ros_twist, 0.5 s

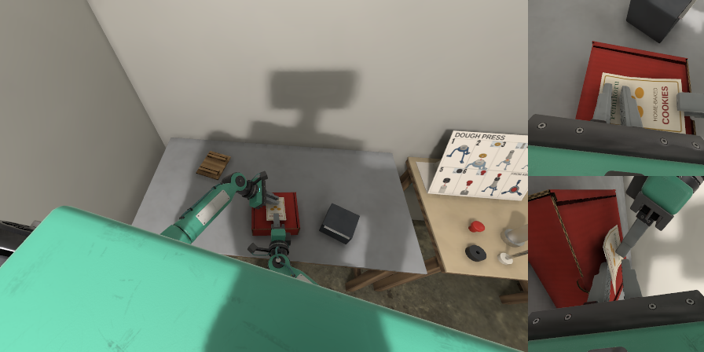R 478 82 99, 90 29 -31, 30 9 95, 16. L 560 106 89, 24 -71 -66, -95 -31 -1, 12. Base. Camera 121 22 917, 54 16 -83, 29 -96 0

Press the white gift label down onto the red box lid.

right_twist: {linear: {x: -0.085, y: -0.101, z: 0.104}, angular: {x: 0.00, y: 0.00, z: 0.00}}
right_gripper: {position: 0.060}
left_twist: {linear: {x: -0.070, y: -0.024, z: -0.003}, angular: {x: 0.00, y: 0.00, z: 0.00}}
left_gripper: {position: 0.012}
cmd_vel: {linear: {x: 0.000, y: 0.000}, angular: {z: 0.000}}
